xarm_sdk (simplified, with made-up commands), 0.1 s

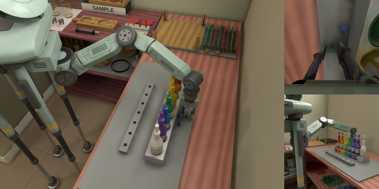R 820 -200 36, 0 0 -100, -91 41 0, 33. Base. Camera 554 -883 981, 4 67 -74, 99 -10 -4
arm.set_servo_cartesian([820.0, -200.5, 36.5, -179.9, 0.2, -114.0])
arm.set_gripper_position(233)
base.move(0.0, 0.0, 0.0)

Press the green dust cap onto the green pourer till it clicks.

arm.set_servo_cartesian([819.9, -200.6, 36.5, -179.9, 0.2, -114.0])
arm.set_gripper_position(0)
base.move(-0.1, 0.1, 0.0)
